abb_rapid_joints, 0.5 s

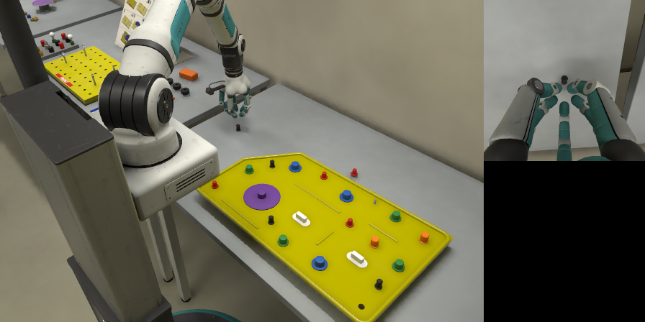R joints -33 61 82 0 38 6, 568 332 38, 0 -1 -100, 89 46 0, 24, tips 0 -20 146, 20 -6 146, 12 16 147, -12 16 146, -19 -6 146. Torso joints 875. Base. Camera -239 -686 885, 48 60 -64, 75 -66 -6
MoveAbsJ [-33.2,60.6,81.8,-0.4,37.8,5.8], vmax, fine, tool0;
g_MoveTo 24.3;
Set_thumb [0.0,-20.5,146.4];
Set_index [19.5,-6.0,146.2];
Set_middle [11.6,16.3,146.7];
Set_ring [-11.7,16.2,146.5];
Set_little [-19.0,-6.4,146.3];
Set_torso [875.0];
Set_base [0.0,0.0,0.0];

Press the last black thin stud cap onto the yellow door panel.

MoveAbsJ [-33.2,63.0,80.4,-0.3,36.5,5.7], vmax, fine, tool0;
Set_thumb [0.0,-20.7,146.5];
Set_index [19.0,-6.3,146.4];
Set_middle [11.8,16.4,146.8];
Set_ring [-11.5,15.4,146.1];
Set_little [-18.9,-6.4,146.4];
Set_base [0.1,-0.1,0.0];
